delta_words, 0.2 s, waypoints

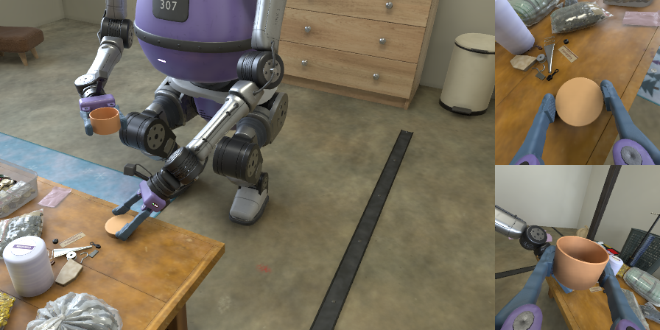R -335 542 1016, 43 5 -90, -90 0 -43, 67. L -289 735 877, -73 64 -25, -32 0 95, 75. Camera 753, 1 54 84, 100 -2 0

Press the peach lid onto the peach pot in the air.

R right 0 close 9 L up 14 cw 1 close 10
